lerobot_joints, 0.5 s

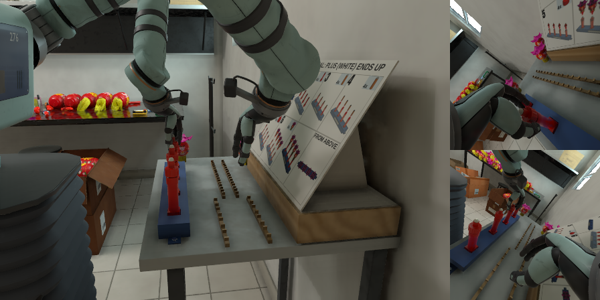R joints 111 43 -121 75 -25 59 91, 520 -71 932, -24 1 -97, 4 100 0, 30, tips 13 18 105, 18 60 105, 4 61 105. L joints 128 32 -127 123 -111 84 -30, 392 148 904, 1 0 -100, -31 -95 0, 36, tips 13 -15 104, 18 -64 105, 3 -64 105. Torso joints 230. Base. Camera 405 -629 1107, 14 95 -28, 99 -15 0
{"right_j1.pos": 110.8, "right_j2.pos": 42.6, "right_j3.pos": -121.0, "right_j4.pos": 75.4, "right_j5.pos": -25.1, "right_j6.pos": 59.1, "right_j7.pos": 91.5, "right_grip.pos": 38, "right_thumb_x.pos": 13.0, "right_thumb_y.pos": 17.6, "right_thumb_z.pos": 104.5, "right_index_x.pos": 18.1, "right_index_y.pos": 60.5, "right_index_z.pos": 105.3, "right_middle_x.pos": 3.9, "right_middle_y.pos": 60.8, "right_middle_z.pos": 105.4, "left_j1.pos": 128.2, "left_j2.pos": 31.5, "left_j3.pos": -127.5, "left_j4.pos": 122.5, "left_j5.pos": -110.8, "left_j6.pos": 84.4, "left_j7.pos": -29.9, "left_grip.pos": 45, "left_thumb_x.pos": 12.7, "left_thumb_y.pos": -15.1, "left_thumb_z.pos": 104.3, "left_index_x.pos": 17.9, "left_index_y.pos": -64.0, "left_index_z.pos": 105.3, "left_middle_x.pos": 3.2, "left_middle_y.pos": -63.6, "left_middle_z.pos": 104.8, "t1.pos": 230.3, "forward.pos": 0.0, "left.pos": 0.0, "turn_left.pos": 0.0}

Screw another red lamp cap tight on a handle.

{"right_j1.pos": 110.9, "right_j2.pos": 42.6, "right_j3.pos": -121.0, "right_j4.pos": 75.6, "right_j5.pos": -25.1, "right_j6.pos": 59.0, "right_j7.pos": 91.5, "right_grip.pos": 38, "right_thumb_x.pos": 13.1, "right_thumb_y.pos": 17.0, "right_thumb_z.pos": 104.6, "right_index_x.pos": 18.1, "right_index_y.pos": 60.0, "right_index_z.pos": 105.4, "right_middle_x.pos": 3.9, "right_middle_y.pos": 60.4, "right_middle_z.pos": 105.4, "left_j1.pos": 117.5, "left_j2.pos": 37.0, "left_j3.pos": -120.8, "left_j4.pos": 102.5, "left_j5.pos": -84.0, "left_j6.pos": 97.4, "left_j7.pos": -9.9, "left_grip.pos": 45, "left_thumb_x.pos": 12.8, "left_thumb_y.pos": -14.8, "left_thumb_z.pos": 104.3, "left_index_x.pos": 17.9, "left_index_y.pos": -64.1, "left_index_z.pos": 105.3, "left_middle_x.pos": 3.3, "left_middle_y.pos": -63.0, "left_middle_z.pos": 104.7, "t1.pos": 230.3, "forward.pos": 0.0, "left.pos": -0.1, "turn_left.pos": 0.0}
